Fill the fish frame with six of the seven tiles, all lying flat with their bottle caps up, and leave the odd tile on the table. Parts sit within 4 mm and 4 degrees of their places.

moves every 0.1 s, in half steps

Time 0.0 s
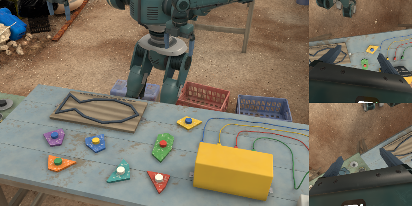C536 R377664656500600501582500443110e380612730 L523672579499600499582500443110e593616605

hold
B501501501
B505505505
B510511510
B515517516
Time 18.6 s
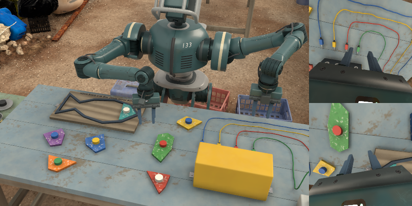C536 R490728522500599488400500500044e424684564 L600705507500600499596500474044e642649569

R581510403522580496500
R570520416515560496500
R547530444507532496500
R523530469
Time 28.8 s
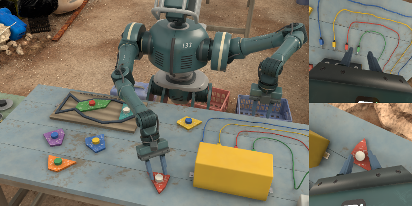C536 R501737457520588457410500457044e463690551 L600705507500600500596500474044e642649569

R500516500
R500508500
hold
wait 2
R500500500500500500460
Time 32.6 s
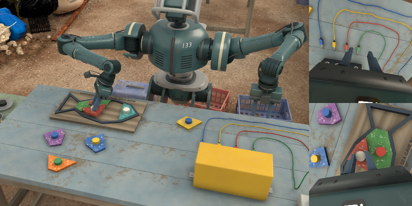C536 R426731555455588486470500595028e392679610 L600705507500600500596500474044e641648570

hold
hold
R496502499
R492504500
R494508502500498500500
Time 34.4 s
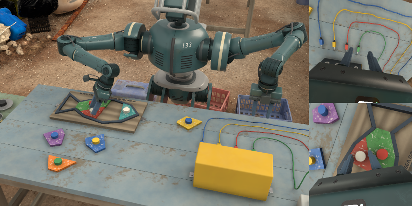C536 R425735556455588486469500595044e392681612 L600705507500600500596500474044e641648569

R500490500
R500476500
R503466481501496496500
R510466447504486491500
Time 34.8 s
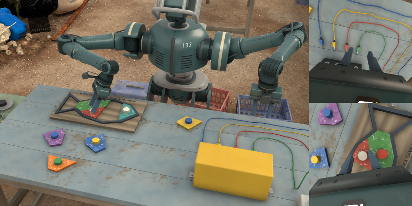C536 R425730553458589485467500594044e392679612 L600705507500600499596500474044e641648570

R517476417507472481500
R524490398513458472500e516486452
R526498391520450466500
R526502391524444466500
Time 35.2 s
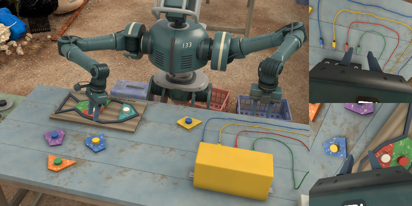C536 R430728532481597487440499580044e395677602 L600705507500600499596500474044e641648570

R525506394525446470500
R525512394524452475500
R521522409519464480500
R512530439510480491500
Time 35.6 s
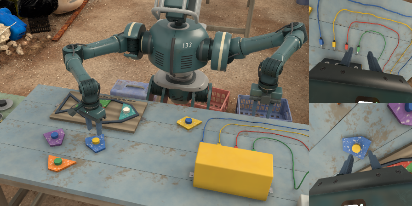C536 R435731512500600500419500558044e405678583 L600705506500600500596500474044e641648570

R504530468
R501522487
R501512496
hold
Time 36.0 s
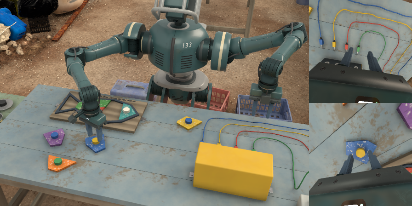C536 R435735509500600500418500557044e408680579 L600705507500600499596500474044e641648570

hold
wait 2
R498512501
R496522501
R496524501
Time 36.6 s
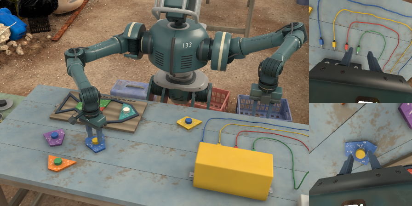C536 R435737509500600500418500557044e408681579 L600705507500600500596500474044e641648570

R498518501
hold
hold
R500500500
hold
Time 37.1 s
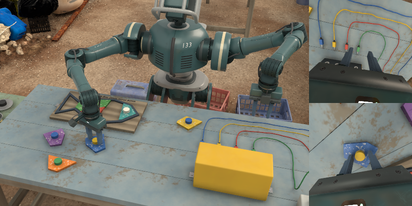C536 R434740509500600500418500557044e408682579 L600705507500600500596500474044e641648570

R500500500500500500460
R500500500500500500460
R500500500500500500460
hold
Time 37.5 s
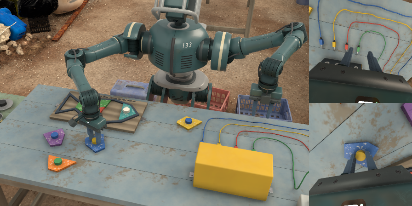C536 R434740509500600500418500557029e408682579 L600705507500600500596500474044e641648570

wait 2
R500498500
R500484500
R501466502500498500500
R503444512500490500500
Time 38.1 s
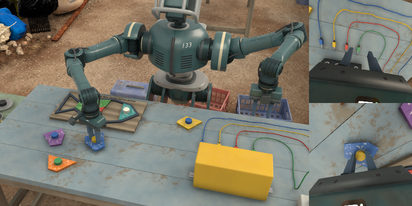C536 R434736509500600500418500557029e408681580 L600705506500600500596500474044e641648570

R508434529500478500500
R513444556500460500500
R518466582500446500500
R520484596500436500500e461494562
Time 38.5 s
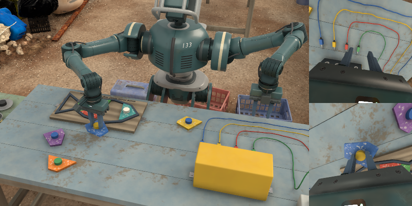C536 R437726520499600499406500533029e402677587 L600705506500600500596500474044e641648570

R523494599502432499500e465494563
R523502599502434499500
R522510596502442499500
R519518584502458499500
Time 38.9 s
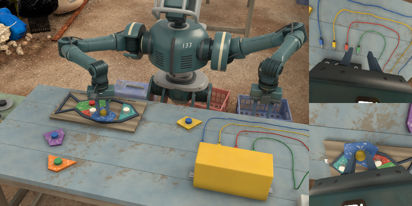C536 R441725540500600499401499488029e396677600 L600705506500600500596500474044e641648570

R516526566502474499500
R511528539
R504524515
R501516504
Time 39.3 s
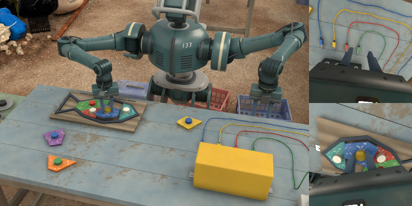C536 R443731550500600500403500476029e394680606 L600705507500600500596500474044e641648570

R500508500
hold
hold
hold
R501500498500498500500
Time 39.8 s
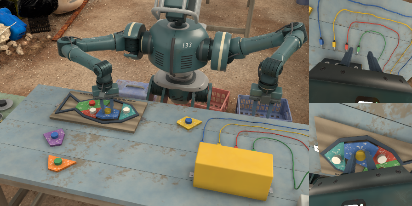C536 R443732550500600500403500477029e394680606 L600705507500600500596500474044e641648570

R501502498500496500500
R501508498500496500500
R500512500
R500514500
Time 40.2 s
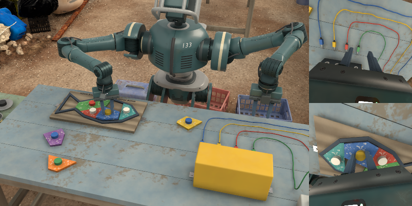C536 R444733549500600500403500474029e394680606 L600705507500600500596500474044e641648570

R500514500
R499512498
R499508496
R499504496
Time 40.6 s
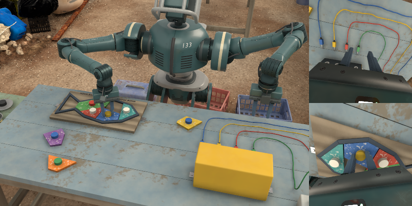C536 R444736549500600500403500474029e394681605 L600705507500600500596500474044e641648570

R499502498
hold
hold
R499502498498500501515
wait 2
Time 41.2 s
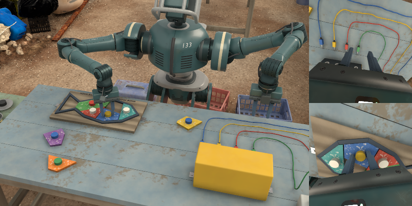C536 R443736549500600500403500475040e394682606 L600705507500600500596500474044e641648570

hold
R500492500
R500476500
R520466499
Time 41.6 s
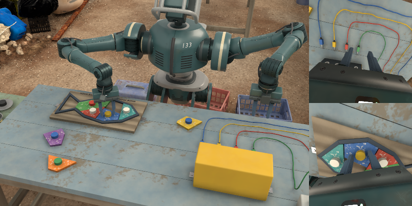C536 R443734549500600500403500475044e394681606 L600705506500600500596500474044e641648570

R555466495
R589476492e529478430
R613488490502500499500
R623496489
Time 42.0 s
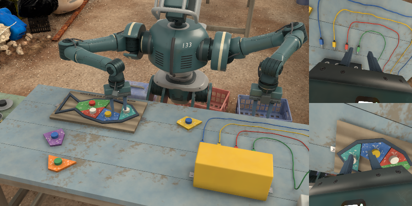C536 R460729548500600500403500475044e399677592 L600705507500600499596500474044e641648569

R627498488
R627500488
R628500490
R626500490e596488418
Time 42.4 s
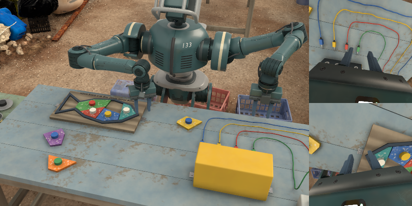C536 R486728545499600500403499475044e416676571 L600705507500600500596500474044e641648569

R626500490499498498500e604488426
R625500488e609494435
R627500488e616494446
R625506488
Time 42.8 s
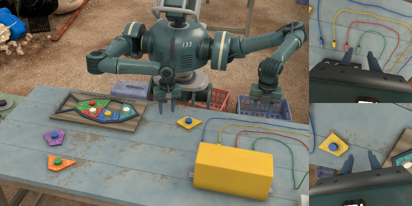C536 R513729543500600500403500474044e439674557 L600705507500600500596500474044e641648569

R623510489
R601518491
R563528495
R528528496
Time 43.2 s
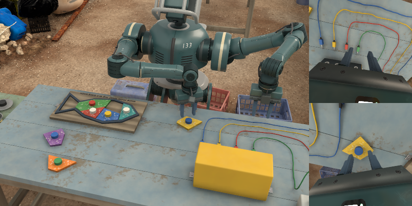C536 R534732541500600500403500474044e459675552 L600705507500600500596500474044e641648570

R508518498
R502510499
hold
hold
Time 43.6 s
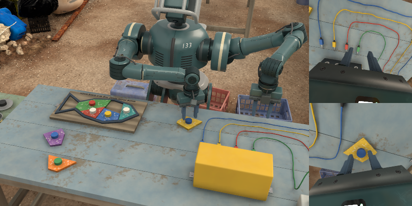C536 R535735541500600500403500474044e460677552 L600705507500600500596500474044e641649570

hold
R496512499
R494524500
R496526499
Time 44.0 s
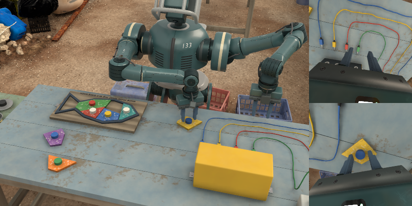C536 R534738541500600500403500474044e460678552 L600705507500600500596500474044e641649570

R498520501
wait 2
R500500500
hold
R500500500500500500460
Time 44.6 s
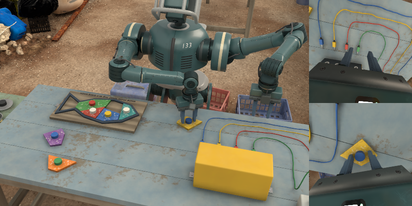C536 R534740541500600500403500474044e459679551 L600705507500600500596500474044e641649570

R500500500500500500460
R500500500500500500460
R500500500500500500466
hold
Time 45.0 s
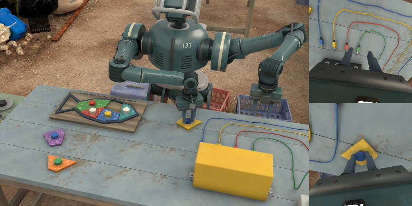C536 R534740541500600500403500474029e459679551 L600705507500600500596500474044e641649570

hold
R500498500
R500484500
R498464501500502500500
R481440505500510500500
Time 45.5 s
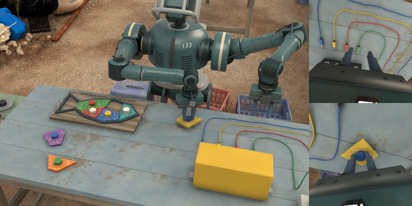C536 R533735541500600500403500475029e459678552 L600705506500600500596500474044e641649570

R458428514500518500500
R421442524500532500500
R393466533502544499500
R375486536502552499500
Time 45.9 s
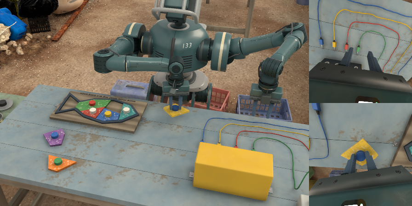C536 R516725547501600499400501500028e444671556 L600705506499600500596500474044e641649570

R372496539502556501500
R370500540502560501500
R372502539502562501500
R370502540501562502500
